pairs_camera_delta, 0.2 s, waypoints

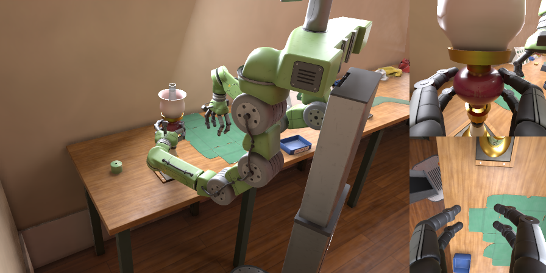R 56 -36 1553, -5 86 51, -60 -44 67, 59, tips 18 -38 146, 18 38 146, -18 38 146, -18 -38 146. L -142 -44 1465, 13 -51 85, 99 10 -8, 71, tips 20 44 147, 18 -43 147, -18 -41 146, -18 43 147. Base. Camera 972, 5 -85 -52

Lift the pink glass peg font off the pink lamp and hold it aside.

R: position x=-2 y=+0 z=-1 rotation rx=+0.0 ry=-0.2 rz=-0.1 grip=+1 thumb thumb_x=+0 thumb_y=+0 thumb_z=+0 index index_x=+0 index_y=+0 index_z=+0 middle middle_x=+0 middle_y=+0 middle_z=+0 ring ring_x=+0 ring_y=+0 ring_z=+0 | L: position x=-9 y=-9 z=-21 rotation rx=+0.2 ry=-1.4 rz=-0.7 grip=-15 thumb thumb_x=-1 thumb_y=-21 thumb_z=-3 index index_x=+0 index_y=+35 index_z=-8 middle middle_x=+0 middle_y=+33 middle_z=-8 ring ring_x=+0 ring_y=-37 ring_z=-8 | base forward=+0 left=+0 turn_left=+0.0
